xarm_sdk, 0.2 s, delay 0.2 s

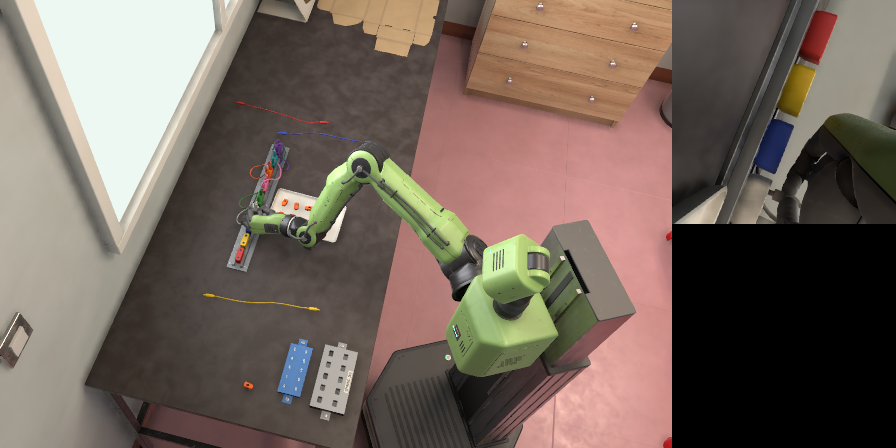R 533 -569 52, 19 -93 -30, 98 20 -1, 0, tips 16 41 106, 18 58 108, 6 45 63, -10 43 56. Base. Camera 675 492 1669, -19 -50 -84, -97 24 7
arm.set_servo_cartesian([532.7, -569.4, 51.9, -177.4, 72.3, 103.9])
arm.set_gripper_position(0)
arm.move_thumb(16.2, 41.3, 105.7)
arm.move_index(18.3, 58.0, 107.9)
arm.move_middle(6.3, 45.3, 63.0)
arm.move_ring(-9.9, 43.2, 56.1)
base.move(0.0, 0.0, 0.0)

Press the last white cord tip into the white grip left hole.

arm.set_servo_cartesian([531.5, -570.1, 40.5, -174.8, 71.7, 106.4])
arm.move_thumb(23.2, 66.4, 84.5)
arm.move_index(25.9, 29.5, 82.8)
arm.move_middle(6.3, 45.3, 63.1)
arm.move_ring(-9.9, 43.1, 56.2)
